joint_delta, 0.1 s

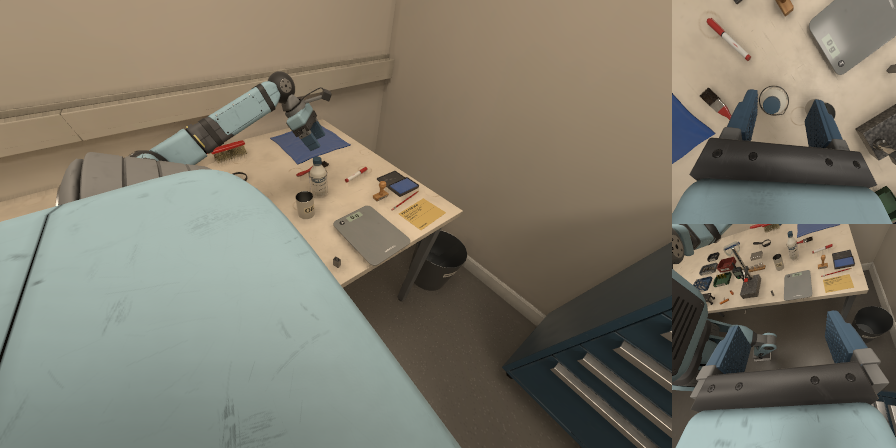R joints 52 26 -26 109 -74 82 -26, 530 -102 423, -15 92 -37, 99 13 -8, 94. L joints -28 67 44 99 92 -83 129, 443 690 236, 41 -31 -86, -70 -71 -8, 60. Torso joints 276. Camera 111 67 577, 38 58 -72, 84 -55 0

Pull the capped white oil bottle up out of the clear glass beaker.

L482564461483464476500500
